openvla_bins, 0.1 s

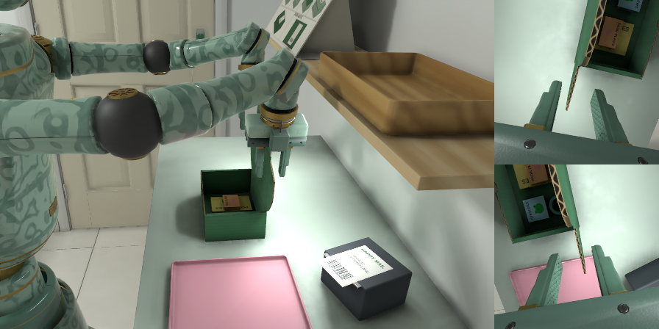R 48 11 849, -7 79 61, 99 -2 14, 36. L 11 -104 1086, -1 97 25, -99 3 -14, 36. Base. Camera 1366, 3 -90 -43

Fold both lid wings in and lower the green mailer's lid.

128 128 129 128 128 127 84 128 129 127 128 128 128 83 128 128 128
